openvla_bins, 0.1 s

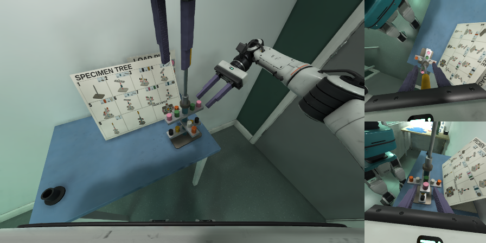R 90 -88 502, -71 69 17, -51 -66 56, 54. L -18 -150 299, 0 64 77, -84 -41 35, 48. Base. Head 0 50. Camera 1307, 0 -65 -76

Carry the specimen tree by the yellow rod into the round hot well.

126 125 120 127 133 137 107 123 133 127 128 119 117 96 128 128 128 128 128
